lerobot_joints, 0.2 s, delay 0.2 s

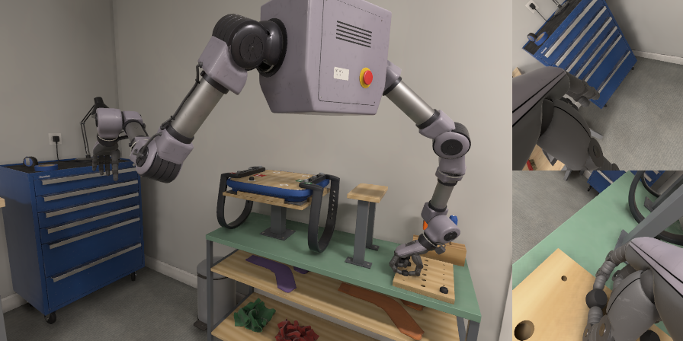R joints -46 36 59 148 -37 -138, -42 -445 716, 0 0 -100, 90 44 0, 10, tips 15 27 108, 22 61 109, 5 44 69, -12 41 61, -27 38 56. L joints 24 24 90 24 -77 0, 592 424 1066, 0 0 -100, -100 0 0, 96, tips 15 12 123, 26 -105 124, 5 -106 125, -16 -106 122, -40 -102 103. Torso joints 613. Base. Camera -519 555 1263, 81 -55 -17, -56 -83 2
{"right_j1.pos": -46.4, "right_j2.pos": 35.7, "right_j3.pos": 59.1, "right_j4.pos": 148.3, "right_j5.pos": -36.5, "right_j6.pos": -138.0, "right_grip.pos": 11, "right_thumb_x.pos": 15.2, "right_thumb_y.pos": 27.3, "right_thumb_z.pos": 108.2, "right_index_x.pos": 22.2, "right_index_y.pos": 61.2, "right_index_z.pos": 109.4, "right_middle_x.pos": 5.0, "right_middle_y.pos": 43.7, "right_middle_z.pos": 68.8, "right_ring_x.pos": -11.5, "right_ring_y.pos": 41.1, "right_ring_z.pos": 61.0, "right_little_x.pos": -27.3, "right_little_y.pos": 38.2, "right_little_z.pos": 55.5, "left_j1.pos": 23.8, "left_j2.pos": 24.3, "left_j3.pos": 90.2, "left_j4.pos": 24.2, "left_j5.pos": -76.9, "left_j6.pos": 0.2, "left_grip.pos": 100, "left_thumb_x.pos": 15.0, "left_thumb_y.pos": 12.0, "left_thumb_z.pos": 123.1, "left_index_x.pos": 25.9, "left_index_y.pos": -105.4, "left_index_z.pos": 124.4, "left_middle_x.pos": 5.0, "left_middle_y.pos": -106.2, "left_middle_z.pos": 125.3, "left_ring_x.pos": -16.1, "left_ring_y.pos": -106.4, "left_ring_z.pos": 121.7, "left_little_x.pos": -39.7, "left_little_y.pos": -102.0, "left_little_z.pos": 103.2, "t1.pos": 612.9, "forward.pos": 0.0, "left.pos": 0.0, "turn_left.pos": 0.0}

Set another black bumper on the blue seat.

{"right_j1.pos": -55.2, "right_j2.pos": 39.9, "right_j3.pos": 72.7, "right_j4.pos": 152.8, "right_j5.pos": -32.2, "right_j6.pos": -137.1, "right_grip.pos": 0, "right_thumb_x.pos": 15.6, "right_thumb_y.pos": 30.2, "right_thumb_z.pos": 107.4, "right_index_x.pos": 22.2, "right_index_y.pos": 58.5, "right_index_z.pos": 108.4, "right_middle_x.pos": 5.0, "right_middle_y.pos": 43.7, "right_middle_z.pos": 68.8, "right_ring_x.pos": -11.4, "right_ring_y.pos": 40.7, "right_ring_z.pos": 61.3, "right_little_x.pos": -27.0, "right_little_y.pos": 37.9, "right_little_z.pos": 55.8, "left_j1.pos": 23.8, "left_j2.pos": 24.3, "left_j3.pos": 90.2, "left_j4.pos": 24.3, "left_j5.pos": -76.9, "left_j6.pos": 0.1, "left_grip.pos": 100, "left_thumb_x.pos": 15.0, "left_thumb_y.pos": 11.9, "left_thumb_z.pos": 123.1, "left_index_x.pos": 25.9, "left_index_y.pos": -105.4, "left_index_z.pos": 124.4, "left_middle_x.pos": 5.0, "left_middle_y.pos": -106.2, "left_middle_z.pos": 125.3, "left_ring_x.pos": -16.1, "left_ring_y.pos": -106.4, "left_ring_z.pos": 121.7, "left_little_x.pos": -39.7, "left_little_y.pos": -102.0, "left_little_z.pos": 103.2, "t1.pos": 612.9, "forward.pos": 0.0, "left.pos": 0.0, "turn_left.pos": 0.0}
